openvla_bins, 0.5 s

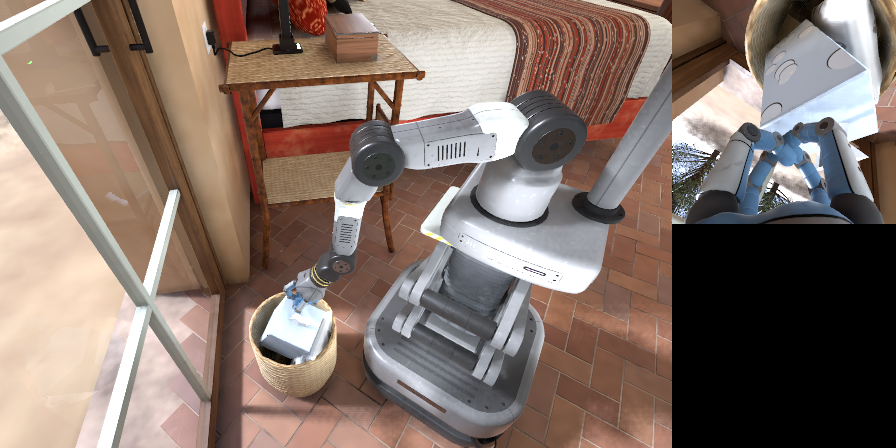R -111 205 930, -55 58 60, -7 68 -73, 0, tips 0 5 94, 4 0 106, 0 7 106, -3 0 105. Camera 1171, 0 -73 -68

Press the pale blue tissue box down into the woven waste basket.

127 129 131 126 128 128 8 128 129 126 128 128 128 128 124 130 128 128 128
